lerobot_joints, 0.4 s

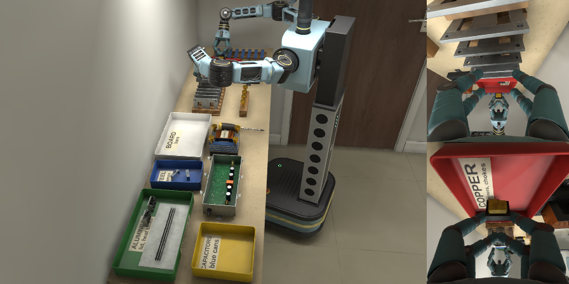R joints 90 42 -93 71 -55 77 13, 548 -150 109, -12 56 -82, -98 -19 1, 30, tips 18 -23 130, 19 23 131, -19 5 124, -19 -4 124. L joints 113 56 -117 107 -57 51 47, 488 126 132, 11 -57 -81, 98 19 0, 46, tips 19 31 131, 19 -32 131, -19 -31 131, -19 31 131. Torso joints 639. Base. Camera -352 1577 1069, 38 -67 -64, -89 -46 -5
{"right_j1.pos": 90.1, "right_j2.pos": 42.0, "right_j3.pos": -93.3, "right_j4.pos": 71.3, "right_j5.pos": -54.6, "right_j6.pos": 77.5, "right_j7.pos": 13.4, "right_grip.pos": 27, "right_thumb_x.pos": 18.2, "right_thumb_y.pos": -23.0, "right_thumb_z.pos": 129.8, "right_index_x.pos": 18.6, "right_index_y.pos": 23.3, "right_index_z.pos": 130.6, "right_middle_x.pos": -18.6, "right_middle_y.pos": 4.8, "right_middle_z.pos": 124.5, "right_ring_x.pos": -18.6, "right_ring_y.pos": -4.0, "right_ring_z.pos": 124.2, "left_j1.pos": 112.9, "left_j2.pos": 56.4, "left_j3.pos": -116.6, "left_j4.pos": 106.9, "left_j5.pos": -56.7, "left_j6.pos": 50.9, "left_j7.pos": 47.4, "left_grip.pos": 42, "left_thumb_x.pos": 18.7, "left_thumb_y.pos": 30.8, "left_thumb_z.pos": 131.3, "left_index_x.pos": 18.6, "left_index_y.pos": -31.8, "left_index_z.pos": 131.4, "left_middle_x.pos": -18.6, "left_middle_y.pos": -30.5, "left_middle_z.pos": 131.0, "left_ring_x.pos": -18.6, "left_ring_y.pos": 30.8, "left_ring_z.pos": 131.0, "t1.pos": 639.4, "forward.pos": 0.0, "left.pos": 0.0, "turn_left.pos": 0.0}

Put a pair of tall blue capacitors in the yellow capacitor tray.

{"right_j1.pos": 89.8, "right_j2.pos": 42.1, "right_j3.pos": -93.4, "right_j4.pos": 71.5, "right_j5.pos": -55.0, "right_j6.pos": 76.7, "right_j7.pos": 13.5, "right_grip.pos": 14, "right_thumb_x.pos": 18.4, "right_thumb_y.pos": 19.4, "right_thumb_z.pos": 105.5, "right_index_x.pos": 17.6, "right_index_y.pos": -32.3, "right_index_z.pos": 72.8, "right_middle_x.pos": -18.6, "right_middle_y.pos": -31.9, "right_middle_z.pos": 88.0, "right_ring_x.pos": -18.6, "right_ring_y.pos": 32.2, "right_ring_z.pos": 87.6, "left_j1.pos": 112.9, "left_j2.pos": 56.7, "left_j3.pos": -116.6, "left_j4.pos": 106.9, "left_j5.pos": -56.6, "left_j6.pos": 51.4, "left_j7.pos": 47.0, "left_grip.pos": 41, "left_thumb_x.pos": 18.7, "left_thumb_y.pos": 30.8, "left_thumb_z.pos": 131.3, "left_index_x.pos": 18.6, "left_index_y.pos": -31.4, "left_index_z.pos": 131.3, "left_middle_x.pos": -18.6, "left_middle_y.pos": -30.3, "left_middle_z.pos": 131.1, "left_ring_x.pos": -18.6, "left_ring_y.pos": 30.6, "left_ring_z.pos": 131.6, "t1.pos": 639.4, "forward.pos": 0.0, "left.pos": 0.2, "turn_left.pos": 0.0}
